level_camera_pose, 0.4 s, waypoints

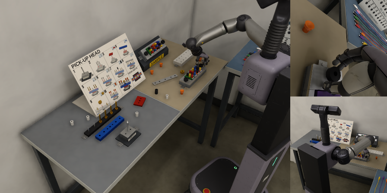R 353 938 1398, 0 100 0, 93 0 37, 33, tips 12 16 105, 20 62 105, 5 62 105, -8 34 55. Base. Camera 1833, 0 65 76, 100 0 0
R588734599500600500593500537033t500500500i500500500m500500500r500500500 B500500500

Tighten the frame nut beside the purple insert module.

R588734600500600500512500599033i500499500
